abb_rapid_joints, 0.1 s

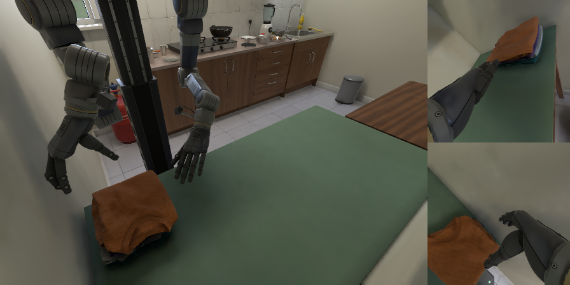R joints -23 16 18 114 -39 -115 59, 404 -254 1022, 1 12 -99, 28 -95 -11, 96, tips 15 -12 123, 21 106 124, 4 106 125, -13 107 122, -28 105 102. L joints 3 -12 -18 99 31 -51 -48, 380 14 868, 12 -15 -98, -64 74 -20, 29, tips 55 -104 74, 27 -143 97, 4 -153 102, -17 -145 97, -40 -123 85. Torso joints 708. Base. Camera 838 -180 1354, -67 42 -61, 54 84 -2
T_ROB_R: MoveAbsJ [-23.3,15.8,17.9,114.5,-38.9,-115.1,59.0], vmax, fine, tool0;
T_ROB_R: g_MoveTo 96.0;
T_ROB_R: Set_thumb [15.0,-12.4,122.9];
T_ROB_R: Set_index [21.2,105.7,123.8];
T_ROB_R: Set_middle [4.0,106.2,125.1];
T_ROB_R: Set_ring [-12.9,107.2,121.7];
T_ROB_R: Set_little [-28.0,104.5,102.1];
T_ROB_L: MoveAbsJ [3.3,-11.8,-17.5,99.4,30.6,-51.0,-48.0], vmax, fine, tool0;
T_ROB_L: g_MoveTo 29.4;
T_ROB_L: Set_thumb [55.4,-103.9,74.4];
T_ROB_L: Set_index [26.7,-143.5,96.9];
T_ROB_L: Set_middle [4.2,-153.2,102.3];
T_ROB_L: Set_ring [-17.4,-144.6,97.2];
T_ROB_L: Set_little [-39.7,-123.1,85.0];
Set_torso [708.2];
Set_base [0.0,0.0,0.0];

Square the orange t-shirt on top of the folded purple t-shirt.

T_ROB_R: g_MoveTo 95.6;
T_ROB_R: Set_thumb [15.0,-11.5,122.8];
T_ROB_R: Set_index [21.2,105.5,123.9];
T_ROB_R: Set_middle [4.2,105.4,125.5];
T_ROB_R: Set_ring [-13.0,107.2,121.7];
T_ROB_R: Set_little [-28.0,104.7,102.2];
T_ROB_L: MoveAbsJ [3.0,-10.6,-13.7,92.2,42.8,-50.5,-64.2], vmax, fine, tool0;
T_ROB_L: g_MoveTo 29.6;
T_ROB_L: Set_thumb [55.4,-103.8,74.4];
T_ROB_L: Set_index [26.6,-143.7,96.6];
T_ROB_L: Set_middle [4.3,-152.9,102.6];
T_ROB_L: Set_ring [-17.4,-145.5,96.4];
T_ROB_L: Set_little [-39.5,-122.4,84.9];
Set_base [0.0,-0.1,0.0];
